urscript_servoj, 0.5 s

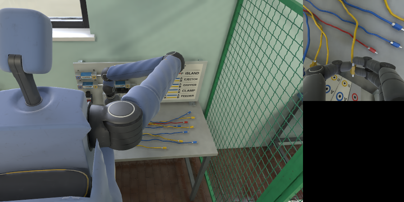R joints 82 32 -111 100 -67 -23 42, 752 -179 104, 18 -11 -98, -40 90 -17, 3, tips 0 -15 158, 15 7 161, -15 14 161. Torso joints 914. Base. Camera -428 -253 1289, 73 -11 -68, -11 -99 5
servoj([1.4319, 0.5624, -1.9449, 1.7385, -1.1745, -0.4059, 0.7416])
rq_move(250)
set_thumb([0.000, -0.015, 0.158])
set_index([0.015, 0.007, 0.161])
set_middle([-0.015, 0.014, 0.161])
set_torso([0.914])
set_base([0.000, 0.000, 0.0000])

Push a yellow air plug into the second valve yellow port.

servoj([1.4348, 0.5110, -1.9753, 1.6339, -1.2629, -0.3709, 1.0696])
rq_move(255)
set_thumb([0.000, 0.000, 0.149])
set_index([0.015, -0.008, 0.153])
set_middle([-0.015, -0.001, 0.153])
set_base([0.000, 0.000, -0.0001])
